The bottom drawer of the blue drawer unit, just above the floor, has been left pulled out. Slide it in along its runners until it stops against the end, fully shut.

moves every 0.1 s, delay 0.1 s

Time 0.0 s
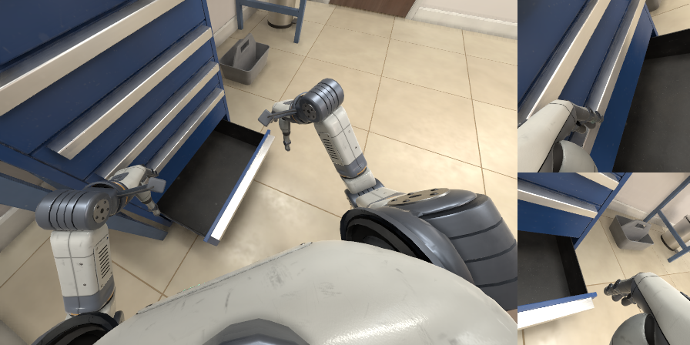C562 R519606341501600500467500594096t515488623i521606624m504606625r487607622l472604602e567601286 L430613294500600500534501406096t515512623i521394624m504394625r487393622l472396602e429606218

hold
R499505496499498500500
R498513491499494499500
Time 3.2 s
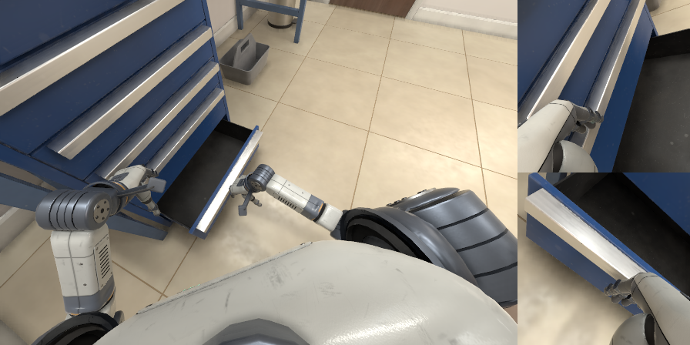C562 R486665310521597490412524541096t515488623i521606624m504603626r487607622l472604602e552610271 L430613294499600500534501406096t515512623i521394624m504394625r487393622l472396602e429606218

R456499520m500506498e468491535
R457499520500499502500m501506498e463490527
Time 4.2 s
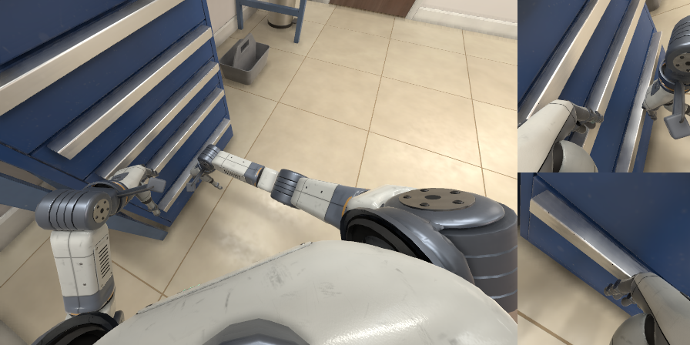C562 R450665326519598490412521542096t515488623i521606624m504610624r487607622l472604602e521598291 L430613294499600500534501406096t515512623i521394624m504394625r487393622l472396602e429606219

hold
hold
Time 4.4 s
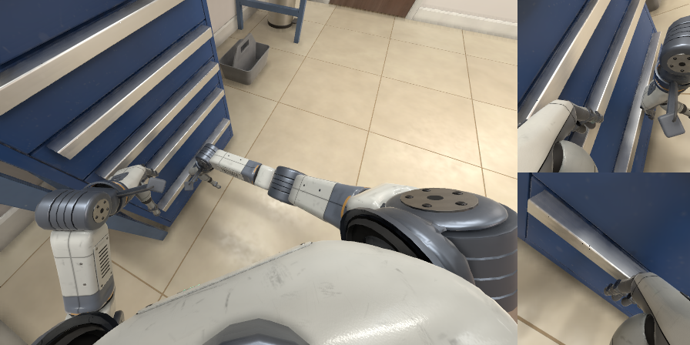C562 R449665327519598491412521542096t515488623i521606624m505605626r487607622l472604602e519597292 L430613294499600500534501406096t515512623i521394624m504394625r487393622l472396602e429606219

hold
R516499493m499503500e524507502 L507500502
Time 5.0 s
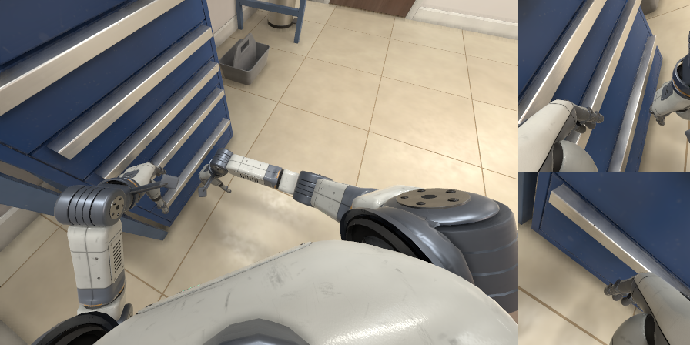C562 R463663320518598491411520542096t515488623i521606624m504607625r487607622l472604602e535602292 L436613296500600500534500406096t515512623i521394624m504394625r487393622l472396602e431607222

R531487486 L512500503
R519491492 L507500502
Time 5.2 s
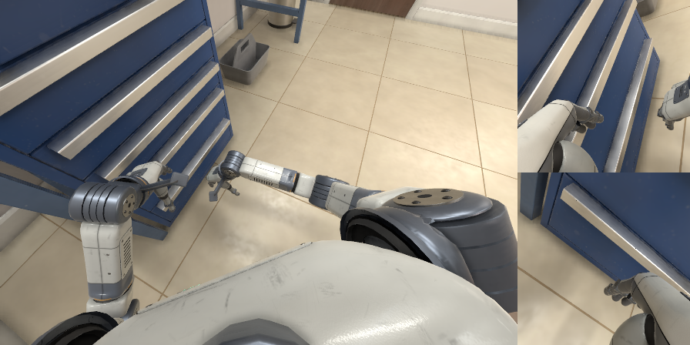C562 R472659316518598491411520542096t515488623i521606624m504606625r487607622l472604602e549604289 L440613297499600500534500406096t515512623i521394624m504394625r487393622l472396602e433608225

hold
hold
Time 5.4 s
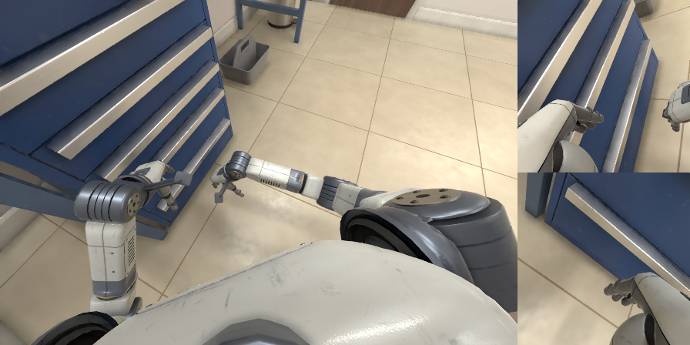C562 R474658315518598491411520542096t515488623i521606624m504606625r487607622l472604602e550604289 L441613298499600500534501406096t515512623i521394624m504394625r487393622l472396602e433608225

hold
hold
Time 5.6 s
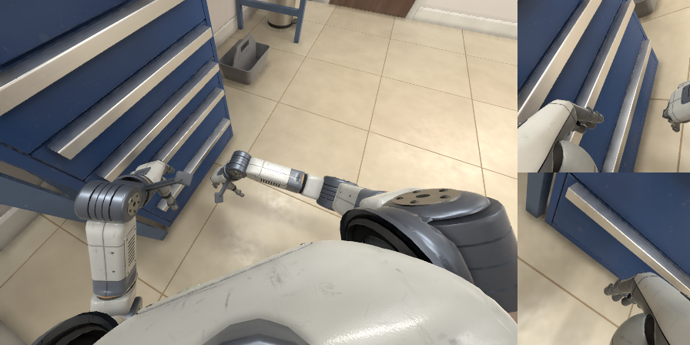C562 R474658315519598491412521542096t515488623i521606624m504606625r487607622l472604602e550603289 L441613298499600500534501406096t515512623i521394624m504394625r487393622l472396602e433608225

hold
hold
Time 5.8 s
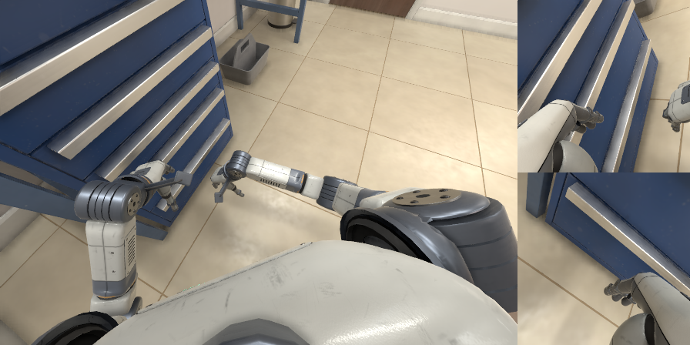C562 R474658315519598491412521542096t515488623i521606624m504606625r487607622l472604602e550603289 L441613298500600500534501406096t515512623i521394624m504394625r487393622l472396602e433608225

hold
hold
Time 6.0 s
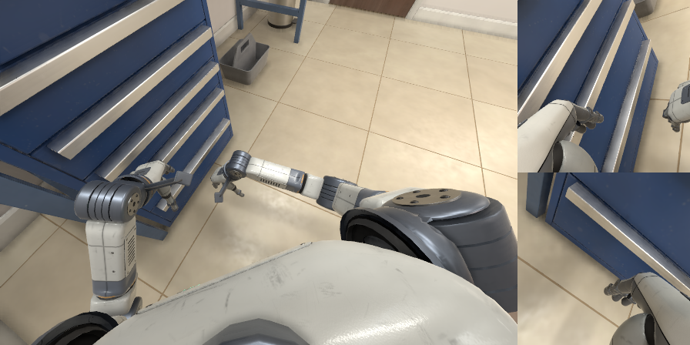C562 R474658315519598491412521542096t515488623i521606624m504606625r487607622l472604602e550603289 L441613298500600500534501406096t515512623i521394624m504394625r487393622l472396602e433608225

hold
hold
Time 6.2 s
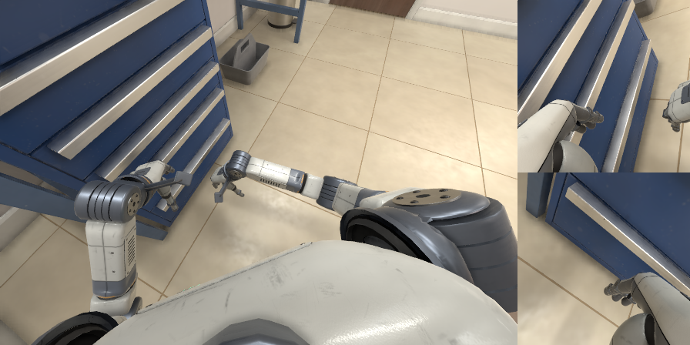C562 R474658315519598491412521542096t515488623i521606624m504606625r487607622l472604602e550603289 L441613298500600500534500406096t515512623i521394624m504394625r487393622l472396602e433608225

hold
hold
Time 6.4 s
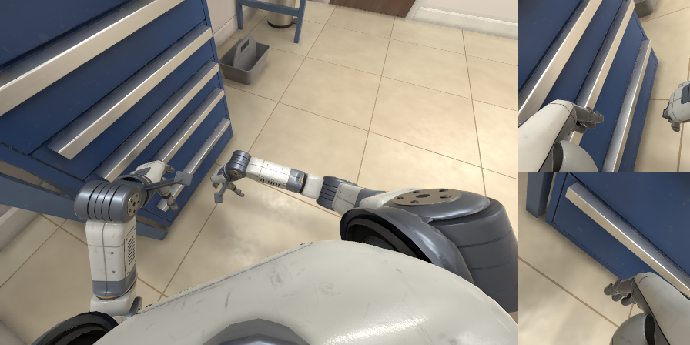C562 R474658315519598491412521542096t515488623i521606624m504606625r487607622l472604602e550603289 L441613298500600500534500406096t515512623i521394624m504394625r487393622l472396602e433608225

hold
hold
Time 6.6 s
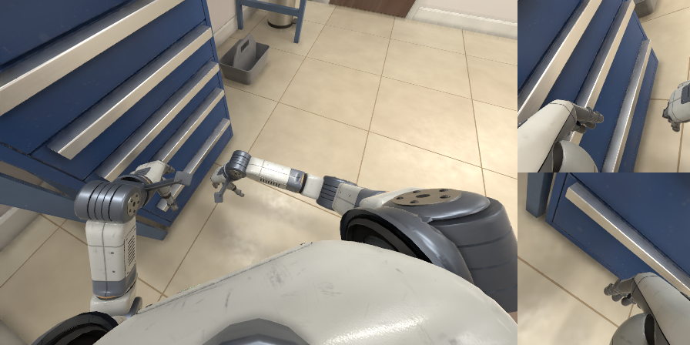C562 R474658315519598491412521542096t515488623i521606624m504606625r487607622l472604602e550603289 L441613298500600500534500406096t515512623i521394624m504394625r487393622l472396602e433608225

hold
hold
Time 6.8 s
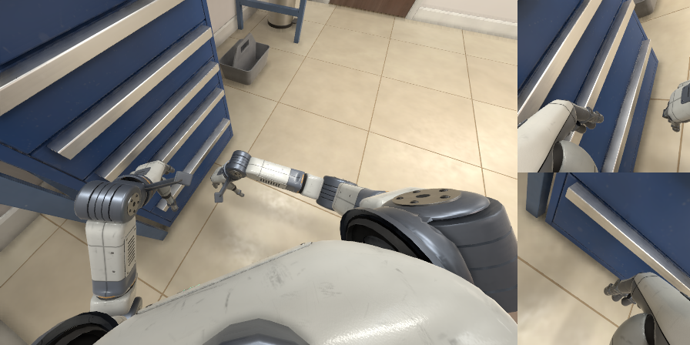C562 R474658315519598491412521542096t515488623i521606624m504606625r487607622l472604602e550603289 L441613298500600500534500406096t515512623i521394624m504394625r487393622l472396602e433608225

done
